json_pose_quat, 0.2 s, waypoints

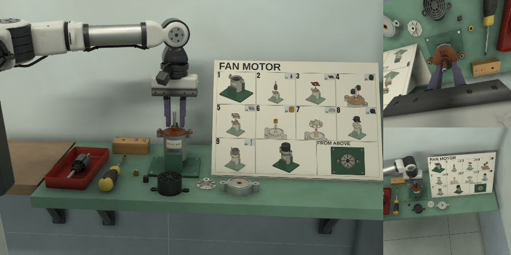R 715 -326 122, 0 0 -100, 1 100 0, 24. Camera -285 -422 472, 94 5 -34, 6 -100 0
{"arm": {"position": [0.715, -0.326, 0.122], "rotation": [0.000, 0.005, 1.000, 0.000], "gripper": 0.024}}

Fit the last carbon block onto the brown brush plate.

{"arm": {"position": [0.715, -0.326, 0.130]}}
